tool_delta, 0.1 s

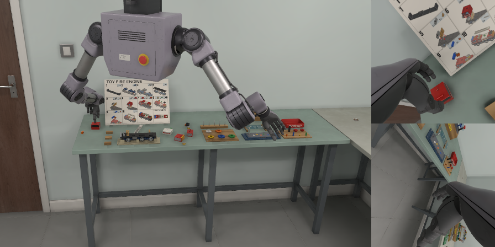R 459 742 1605, 47 76 -45, 35 30 89, 96, tips 15 -12 123, 26 105 124, 5 106 125, -16 106 122, -40 102 103. L -545 866 2101, 0 100 0, 8 0 -100, 59, tips 15 -10 124, 24 -84 125, 5 -85 125, -11 -40 66, -27 -38 60. Base. Camera 934, 1 39 92, 100 -2 0

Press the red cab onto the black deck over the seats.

R499499501500500500500t500500500i500500500r500500500 L497498507500500501501t500501500i500500500m500500500r500500500l500500500 B500500500
